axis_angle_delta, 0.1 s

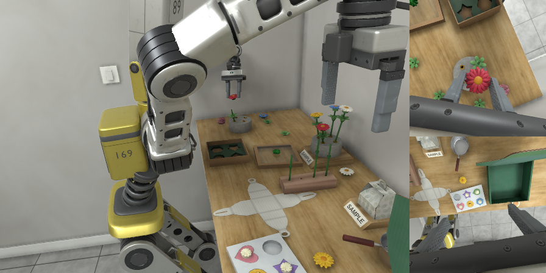R 323 -461 1243, 0 0 -100, 0 -100 0, 110. L 418 486 973, -16 -31 -94, -73 68 -11, 45. Base. Camera 26 -832 1418, 16 89 -43, 97 -21 -9

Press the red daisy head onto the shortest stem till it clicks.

left position: -0.4 -0.5 -0.4; rotation: 0.59 0.81 -0.01 0.5; gripper: 4.2
base: 0.0 0.0 0.0
